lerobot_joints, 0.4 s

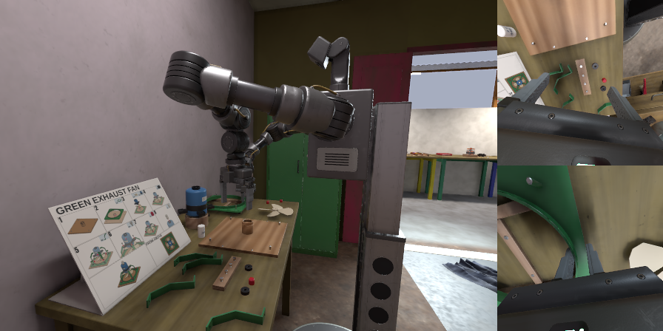R joints 87 35 -126 84 -51 2 46, 538 -338 33, 0 1 -100, -100 -8 0, 23. L joints 107 32 -114 141 -70 -1 -96, 362 219 216, -1 0 -100, -93 36 0, 110. Torso joints 790. Base. Camera 50 949 459, 34 -93 -14, -94 -34 0
{"right_j1.pos": 87.2, "right_j2.pos": 35.1, "right_j3.pos": -126.4, "right_j4.pos": 84.2, "right_j5.pos": -51.5, "right_j6.pos": 1.5, "right_j7.pos": 45.7, "right_grip.pos": 21, "left_j1.pos": 107.2, "left_j2.pos": 32.1, "left_j3.pos": -113.5, "left_j4.pos": 140.6, "left_j5.pos": -69.7, "left_j6.pos": -1.2, "left_j7.pos": -96.2, "left_grip.pos": 100, "t1.pos": 790.1, "forward.pos": 0.0, "left.pos": 0.0, "turn_left.pos": 0.0}

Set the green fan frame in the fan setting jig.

{"right_j1.pos": 88.1, "right_j2.pos": 35.5, "right_j3.pos": -126.2, "right_j4.pos": 85.2, "right_j5.pos": -52.3, "right_j6.pos": 1.6, "right_j7.pos": 46.1, "right_grip.pos": 0, "left_j1.pos": 107.2, "left_j2.pos": 32.1, "left_j3.pos": -113.5, "left_j4.pos": 140.7, "left_j5.pos": -69.7, "left_j6.pos": -1.2, "left_j7.pos": -96.1, "left_grip.pos": 100, "t1.pos": 790.2, "forward.pos": 0.1, "left.pos": 0.0, "turn_left.pos": 0.0}
